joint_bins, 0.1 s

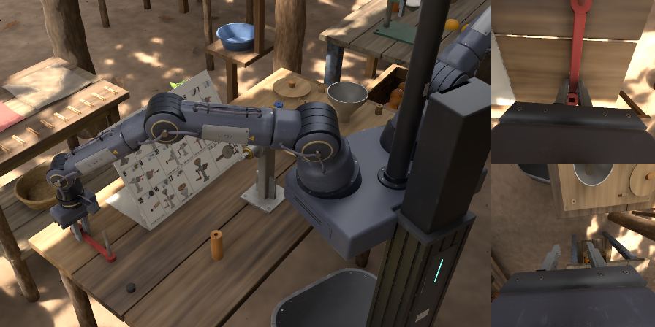R joints 78 40 94 85 120 -100 -100, 409 -441 1151, 0 0 -100, 94 33 0, 52. L joints 57 65 -8 38 -3 60 140, 372 720 813, 0 0 -100, -31 95 0, 16. Torso joints 597. Base. Camera -682 829 1856, 66 -39 -64, -52 -86 -1

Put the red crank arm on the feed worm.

128 128 128 128 128 128 128 120 129 121 130 133 129 132 123 0 128 128 128 128
